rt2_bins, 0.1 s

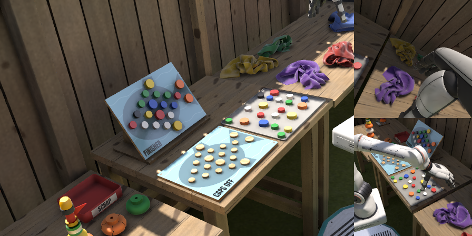R 489 -190 1145, 0 0 -100, 100 0 0, 136, tips 21 -15 175, 30 148 177, 6 149 178, -18 150 173, -40 147 146. Base. Camera -692 1367 1764, 75 -46 -47, -58 -80 -16

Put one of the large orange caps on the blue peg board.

0 127 128 129 128 128 128 0 128 128 128 128 128 128 128 128 128 128 128 128 128 128 128 114 137 128
